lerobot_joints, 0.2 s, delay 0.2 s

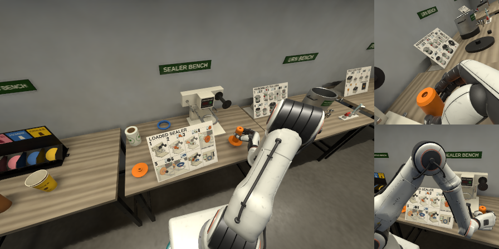R joints 49 37 124 133 64 -115, 601 -372 132, 87 25 -43, 28 -96 2, 41, tips 22 37 176, 29 99 178, 5 99 178, -18 91 171, -39 97 155. Torso joints 556. Base. Camera 23 137 829, 72 -15 -67, -21 -98 0
{"j1.pos": 48.8, "j2.pos": 37.4, "j3.pos": 124.4, "j4.pos": 133.4, "j5.pos": 63.7, "j6.pos": -114.8, "grip.pos": 30, "thumb_x.pos": 22.1, "thumb_y.pos": 37.0, "thumb_z.pos": 176.1, "index_x.pos": 29.2, "index_y.pos": 99.1, "index_z.pos": 178.0, "middle_x.pos": 5.2, "middle_y.pos": 99.4, "middle_z.pos": 178.1, "ring_x.pos": -17.7, "ring_y.pos": 91.4, "ring_z.pos": 171.4, "little_x.pos": -39.3, "little_y.pos": 96.6, "little_z.pos": 155.0, "t1.pos": 556.1, "forward.pos": 0.0, "left.pos": 0.0, "turn_left.pos": 0.0}

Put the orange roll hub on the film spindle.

{"j1.pos": 49.7, "j2.pos": 29.6, "j3.pos": 124.0, "j4.pos": 118.3, "j5.pos": 64.2, "j6.pos": -119.5, "grip.pos": 19, "thumb_x.pos": 24.1, "thumb_y.pos": 72.0, "thumb_z.pos": 164.1, "index_x.pos": 28.7, "index_y.pos": 77.2, "index_z.pos": 172.0, "middle_x.pos": 5.8, "middle_y.pos": 87.3, "middle_z.pos": 174.5, "ring_x.pos": -17.7, "ring_y.pos": 90.5, "ring_z.pos": 171.5, "little_x.pos": -39.2, "little_y.pos": 96.1, "little_z.pos": 155.0, "t1.pos": 556.0, "forward.pos": -0.1, "left.pos": 0.0, "turn_left.pos": 0.0}
